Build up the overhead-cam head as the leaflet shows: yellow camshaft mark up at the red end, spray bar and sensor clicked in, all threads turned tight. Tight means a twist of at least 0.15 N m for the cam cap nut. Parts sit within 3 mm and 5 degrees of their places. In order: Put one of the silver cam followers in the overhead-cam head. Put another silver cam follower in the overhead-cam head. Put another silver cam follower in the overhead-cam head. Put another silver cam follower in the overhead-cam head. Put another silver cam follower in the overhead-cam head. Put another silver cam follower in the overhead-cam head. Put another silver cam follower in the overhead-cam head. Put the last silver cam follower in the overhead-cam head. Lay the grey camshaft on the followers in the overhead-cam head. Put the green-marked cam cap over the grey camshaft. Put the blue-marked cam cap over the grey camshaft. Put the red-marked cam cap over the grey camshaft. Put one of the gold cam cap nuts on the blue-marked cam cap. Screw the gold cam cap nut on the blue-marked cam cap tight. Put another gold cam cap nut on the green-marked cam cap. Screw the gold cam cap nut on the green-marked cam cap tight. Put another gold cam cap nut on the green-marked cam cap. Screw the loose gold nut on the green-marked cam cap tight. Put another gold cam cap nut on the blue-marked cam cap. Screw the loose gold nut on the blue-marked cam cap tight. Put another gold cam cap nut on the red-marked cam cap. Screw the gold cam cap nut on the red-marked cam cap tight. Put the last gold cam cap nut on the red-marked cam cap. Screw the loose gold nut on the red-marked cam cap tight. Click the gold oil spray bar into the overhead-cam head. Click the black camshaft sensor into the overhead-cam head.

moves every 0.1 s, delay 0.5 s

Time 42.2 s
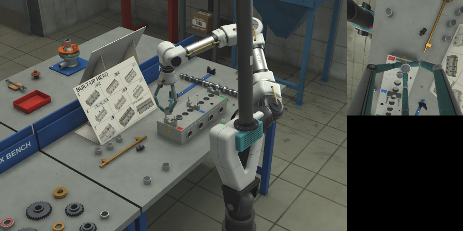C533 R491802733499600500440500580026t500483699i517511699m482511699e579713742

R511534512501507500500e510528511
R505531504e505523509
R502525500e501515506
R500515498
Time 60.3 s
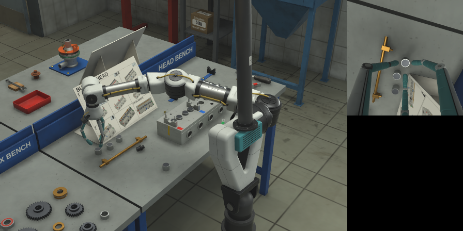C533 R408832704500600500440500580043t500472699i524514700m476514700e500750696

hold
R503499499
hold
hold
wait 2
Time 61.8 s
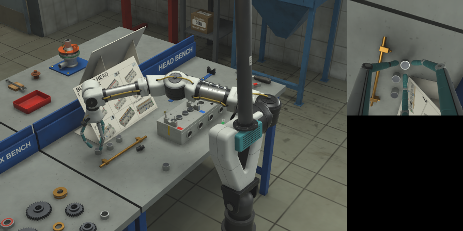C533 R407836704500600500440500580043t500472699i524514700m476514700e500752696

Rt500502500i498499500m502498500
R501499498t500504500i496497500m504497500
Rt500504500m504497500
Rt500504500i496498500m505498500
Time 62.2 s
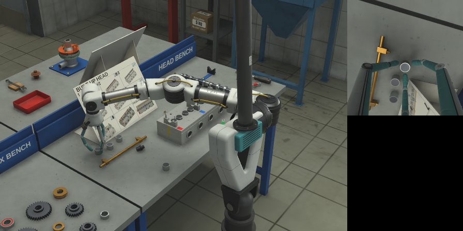C533 R407839704500600500440500580043t500472699i524514700m476514700e499756694

Rt500504500i496498500m505498500
Rt500504500i496498500m505498500
Rt500504500i496498500m500499500
Rt500503499i495497498m505497498
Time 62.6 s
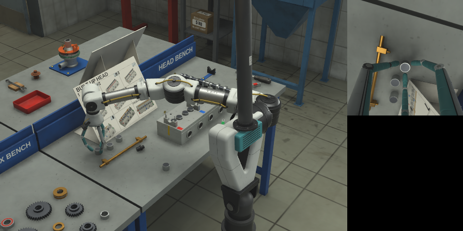C533 R407840704500600500440500580037t500475699i522512699m479512700e499756695

Rt500508498i489493496m512493496
Rt500511496i485491494m517490494
Rt500509497i488493496m513493496
Ri488494496m512493496
Rt500508498
hold
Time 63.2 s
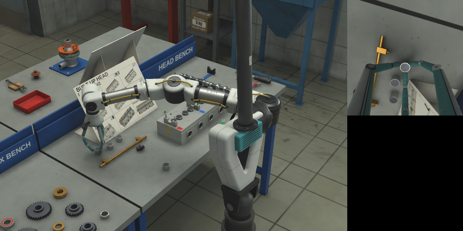C533 R407840704500600500440500580029t500479699i518511700m482510700e499756694

hold
R502489499501499500500
R503481500501498500500t500509497i487493495m513492495e502488500
R512474506500497500500e512476519
R525473512500495500500t500510497m514491495e523469538
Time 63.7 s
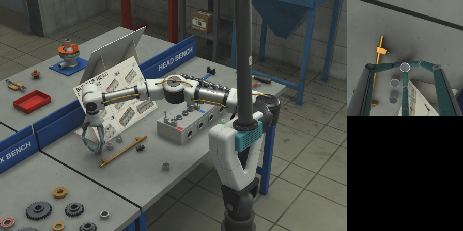C533 R407840704500600500440500580027t500480699i517510699m484510699e499756694

R541475522500494500500i486492495e537463556
R554476529500492500500t500511497i485492495m515491494
R564477534499490500500t500512496i484491494m517490493
R570477537499489500500e563470562
R572477539499487500500e566473556
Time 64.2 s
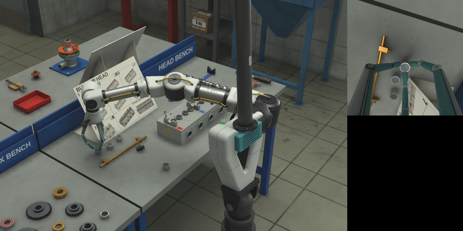C533 R408836704500600501438500579027t500480699i517510699m484510699e500752696

R573476540499487499500t500512497i483491494e568477548
R573477539499486499500e569481542
R572477539500486499500e568486537
R572477539500486499500e570489532
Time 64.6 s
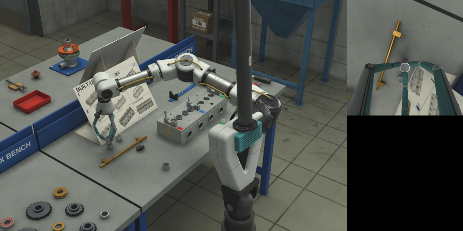C533 R422828713500600501432499573027t500480698i517510699m484510699e514739716

R572476539500485499500e570491527
R573477540500485499500e570495523
R572477540500485499500e572498519
R572477539500486499500e571502515
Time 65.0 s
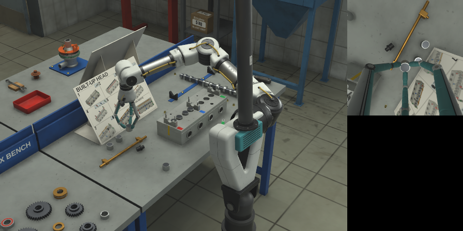C533 R445821727499600501422499563027t500480698i517510699m484510699e537730734

R572476539500486499500e570505511
R572477539500486499500e568507507
R570477539500487499500e565510504
R566479536500488499500e560509500
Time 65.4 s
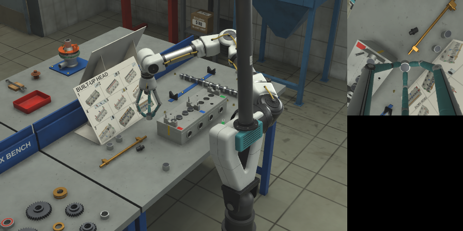C533 R468814741499600501413499549027t500480698i517510699m484510699e561726744

R561481533500489499500
R555485529500490499500
R548492526500492499500m516489494
R537506520500493499500
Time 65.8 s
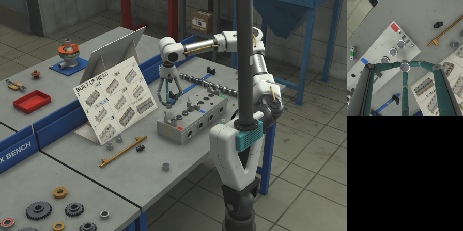C533 R492807755499600500406499535027t500480698i517510699m484510699e584727749

R525520513501494499500
R514530506501495499500e511513501
R506533502501496499500
R502530500
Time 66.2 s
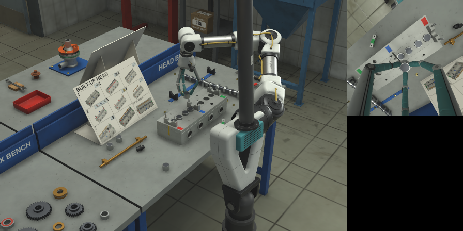C533 R512801767499600500403499522027t500480698i517510699m484510699e603730749

R501525498
R500516498500499500500
R500507498
hold
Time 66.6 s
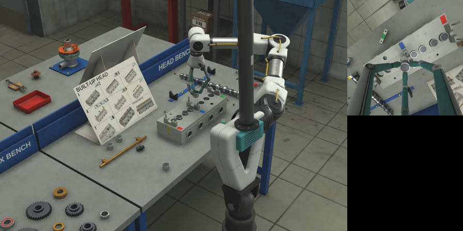C533 R522805773499600500401499515027t500480699i517510699m484509699e611735749

hold
hold
Ri484490494
hold
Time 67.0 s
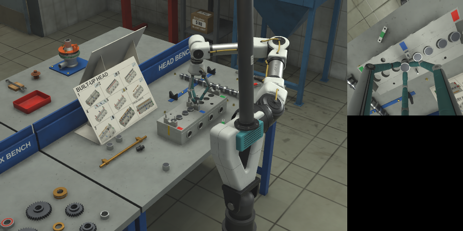C533 R523815773500600500401500513027t500480699i517510699m484509699e612738749

hold
R499498498
hold
hold
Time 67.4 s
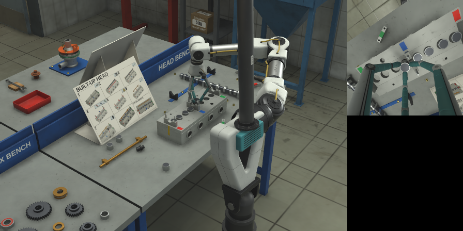C533 R523815773500600500401500512027t500480699i517510699m484509699e612738749

R498503499
R498507500
R498510500500501500500
R499509499
R500506499
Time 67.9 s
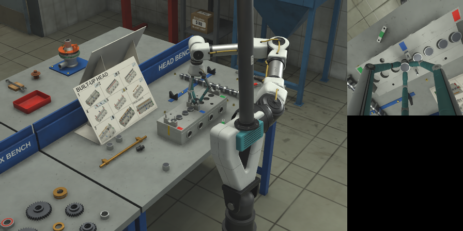C533 R522815773500600500401500512027t500479699i517509699m484509699e612738749

hold
hold
hold
Rt500506498i492495497m508495497
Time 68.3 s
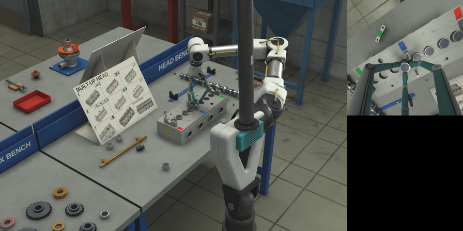C533 R522818773500600500401500513027t500479699i517509699m484509699e611739750

Rt500501500i500500501m500500501
Rt500499500i501501500m499500500
Rt500499500i501501500m499501500
Rt500498500i502502500m499501499
Rt500498500i503502501m498501500
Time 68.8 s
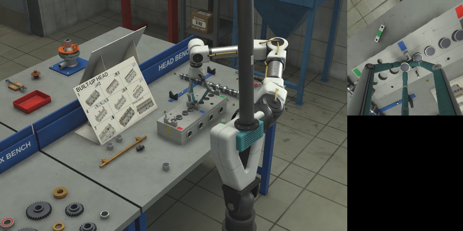C533 R522819773500600500401500513027t500479699i517509699m484509699e611739750

Ri504503501m498501500
Rt500501500
R499495498t500501500i504503501
R499489498i504503501
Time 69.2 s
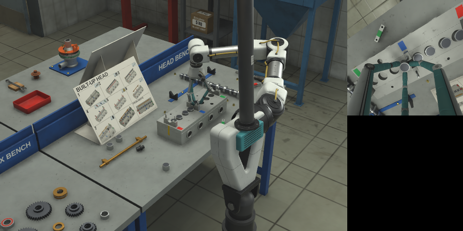C533 R522819773500600500401500513030t500477699i518509699m482510700e611739750

R499486498
R500488498t500499500i501501500m498501500
Rt500498500
Ri499500500m498501500
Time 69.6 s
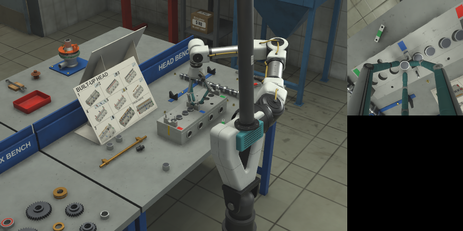C533 R522819773500600500401500513034t500475699i519510699m480511700e611739750

hold
hold
R500490499t500498500i502501500m498501500
R498482498
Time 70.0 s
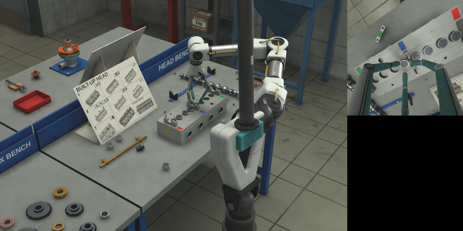C533 R522816773500600500401500513037t500476699i523513699m479512700e611739750

R491472494500501500500e492488499
R482468488e485483499
R466472479500502500500e471481501
R452481471500503500500e459481502
R441493465500504500500e448483502
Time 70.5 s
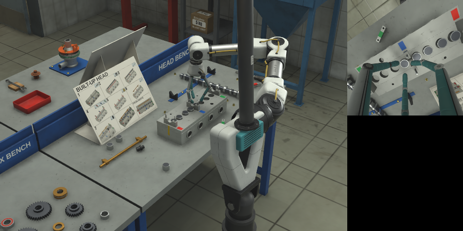C533 R522815773500600500401500513041t500473699i523513699m477513700e611738750

R435502461500505500500e441486501
R432509459500505500500e437490499
R430513458500505500500e434495497
R431516458500505500500e433498494
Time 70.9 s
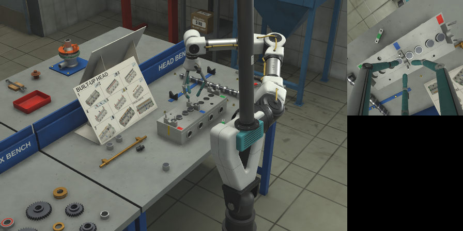C533 R515806769500600500401500515043t500472699i524514699m476514700e607734749

R430517458500506501500e432502491
R431518458500506501500e432504487
R431518458500506501500e432506483
R431517459500506501500e433508479
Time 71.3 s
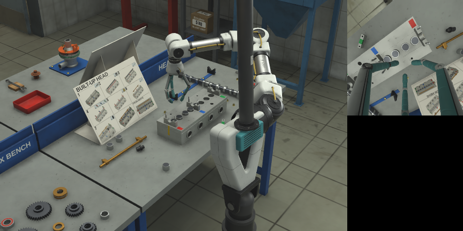C533 R494807757501600500402501520043t500472699i524514699m476514700e588728749

R431517459500505501500e431512475
R432517459500505501500
R432517460501505501500
R436518462501505501500e438519464
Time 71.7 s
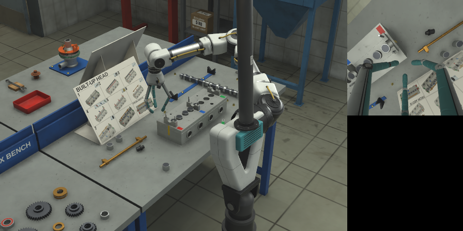C533 R475812745501600500403501525043t500472699i524514699m476514700e565727746

R441517464501504501500
R448517468500503501500
R455517472500503501500
R462517476
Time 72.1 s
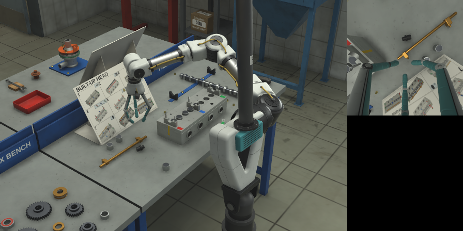C533 R452818732501600500405501531043t500472699i524514699m476514700e543730738

R470517481501502501500
R479517486
R487516491e486512485
R494512495500501501500e492508492
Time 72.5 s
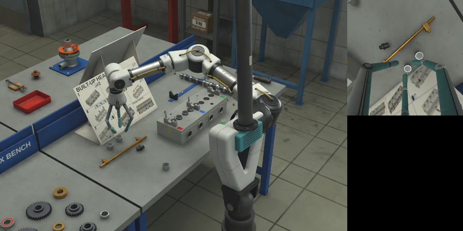C533 R431824719501600500407501536043t500472699i524514699m476514700e523736725

Re496504496
hold
hold
hold
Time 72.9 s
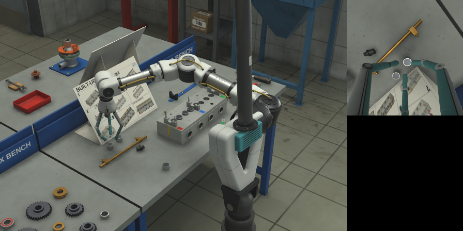C533 R422829714501600500408501538043t500472699i524514699m476514700e513743716

hold
hold
R500504498
R500510498
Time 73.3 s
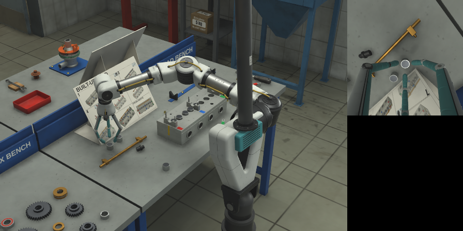C533 R420833713500600500408500539043t500472699i524514699m476514700e511744715

R500516498
R500517498501500500500
R500515499
R500511499
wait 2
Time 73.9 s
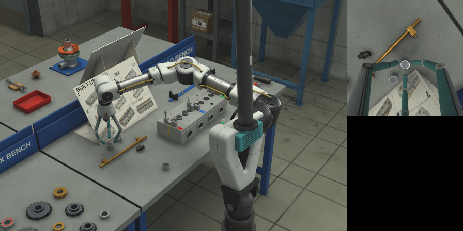C533 R420835713500600500408500539043t500472699i524514699m476514700e511745715

hold
Rt500502501i498499500m503499500
Rt500504501i496498500m505498500
Rt500504500i496498500m505498500
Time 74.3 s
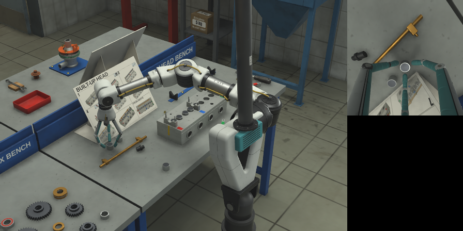C533 R420839713500600500408500539043t500472699i524514699m476514700e511748715

Rt500506500i496498500m505497500
R501499498t500506500i496498500m504497500
Rt500505500i496498500m504497500
Rt500500499i496498500m500499500
Rt500506498i494496498m507495497
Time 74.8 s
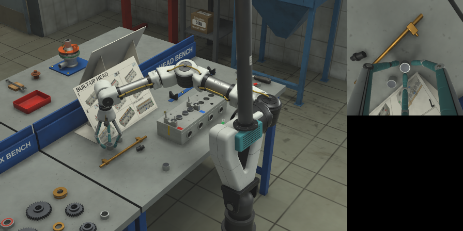C533 R420840713500600500408500539039t500474700i523513699m478513700e511749715

Rt500511497i488493496m514492495
Rt500512497
R500499499i489493496
hold
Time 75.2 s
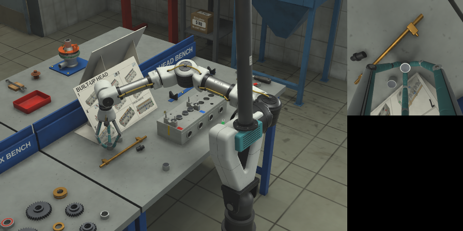C533 R420840713500600500408500539029t500480700i519511700m482511700e511748715

Rt500510497m513491496
hold
hold
R503491500
